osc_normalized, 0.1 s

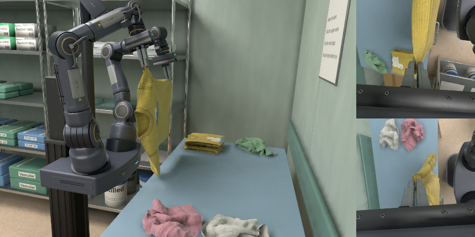R 271 -73 1333, 33 -26 -91, -94 -4 -34, 4. L 273 246 1249, 26 0 -97, -97 0 -26, 5. Base. Camera 708 -1173 1409, -25 94 -24, 96 27 3

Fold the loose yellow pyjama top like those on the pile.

[0.002, -0.002, -0.001, 0.000, 0.000, 0.000, 0.99, 0.000, 0.000, 0.000, 0.000, 0.000, 0.000, 0.88, 0.000, 0.000, 0.000]
